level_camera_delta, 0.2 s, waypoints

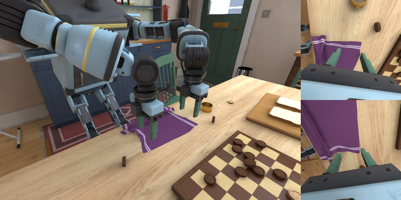R -15 326 392, 0 100 0, 60 0 -80, 60. L 151 325 511, 1 100 1, 59 0 -81, 60. Base. Camera 388, 0 48 88, 100 1 0

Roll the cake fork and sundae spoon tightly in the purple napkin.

R500540500500500500500 L500540500500500500500 B500500500
